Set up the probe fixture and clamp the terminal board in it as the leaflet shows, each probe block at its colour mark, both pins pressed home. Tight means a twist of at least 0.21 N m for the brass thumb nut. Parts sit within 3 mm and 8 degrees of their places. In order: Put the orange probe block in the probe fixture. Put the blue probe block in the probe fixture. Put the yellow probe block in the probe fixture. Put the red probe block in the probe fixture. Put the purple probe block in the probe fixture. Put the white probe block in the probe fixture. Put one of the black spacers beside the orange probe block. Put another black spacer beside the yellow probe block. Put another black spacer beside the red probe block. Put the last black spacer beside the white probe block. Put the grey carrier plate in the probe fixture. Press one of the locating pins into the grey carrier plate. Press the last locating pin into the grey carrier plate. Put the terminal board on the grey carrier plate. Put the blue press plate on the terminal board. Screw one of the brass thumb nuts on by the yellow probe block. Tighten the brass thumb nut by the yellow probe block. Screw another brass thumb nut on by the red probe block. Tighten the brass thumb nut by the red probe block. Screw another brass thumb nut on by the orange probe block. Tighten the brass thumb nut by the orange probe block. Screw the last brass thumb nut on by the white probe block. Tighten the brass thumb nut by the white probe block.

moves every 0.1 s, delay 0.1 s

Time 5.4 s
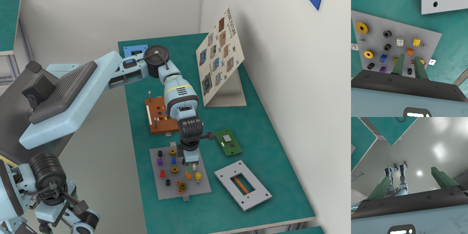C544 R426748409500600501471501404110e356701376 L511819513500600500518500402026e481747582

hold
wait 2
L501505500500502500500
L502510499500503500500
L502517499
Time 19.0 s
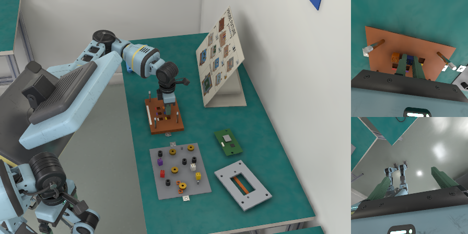C544 R426748409500600501471501404110e356701376 L490828600500600501519501402023e423765636

hold
L500496500
L500490500
L500481499
L501471497500501500500
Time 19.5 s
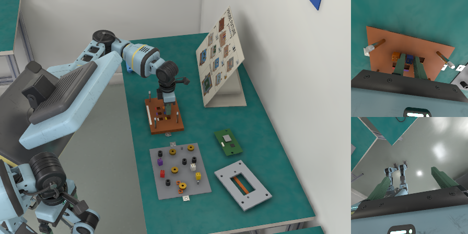C544 R426748409500600501471501404110e356701376 L490826600500600501519501402023e423765636

L504467489500505500500
L508469478500511500500
L511476469500516500503
L512484464500518500500
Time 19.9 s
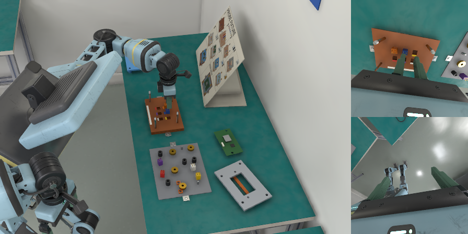C544 R426748409500600501471501404110e356701376 L492813595501600500511500401023e427763635

L513491461500519501500
L513496460500519500500
L513498461500519500500e532482482
L513500461500519500500e532481479
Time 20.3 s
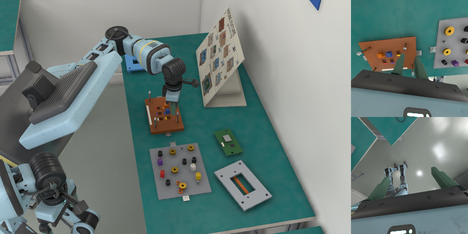C544 R426748409500600500471501404110e356701376 L498808578500600501482501402026e441757630

L513501461500519500500
L513501462500519500500
L514500461499520500500
L513501461499520500500
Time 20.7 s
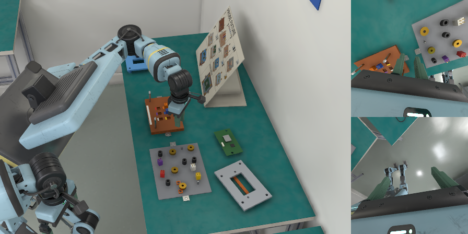C544 R426748409500600501471501404110e356701376 L504808561500600501455501411026e455749620

L513501461500519500500
L513501461500519500500e525490470
L513501461500519500500e524492468
L513501462500519499500e522493467
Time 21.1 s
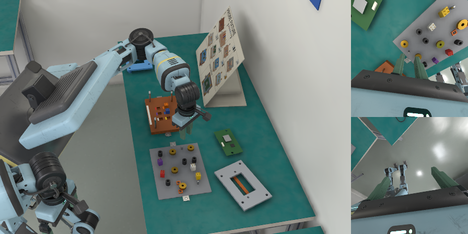C544 R426748409500600500471501404110e356701376 L510808544500600501431500428026e467745608

L513503461499519500500
L514504461499519500500
L514506461500519499500
L513509463500518499500
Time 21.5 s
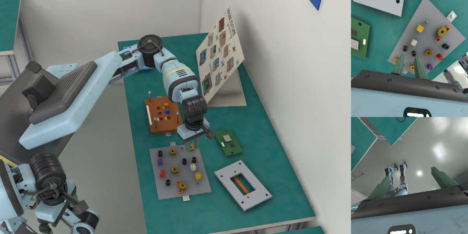C544 R426748409500600500471501404110e356701376 L516810527500600500413500450026e476744593

L511513468500516500500
L508517476500512500500
L505517486500507499500e506507485
L502514494499503499500e502504495
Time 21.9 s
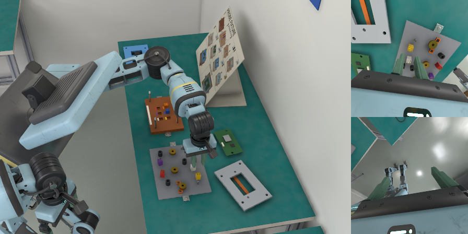C544 R426748409500600500471501404110e356701376 L521815513500600501404500472026e483747579

L500509499e501501499
Le500501500
hold
hold
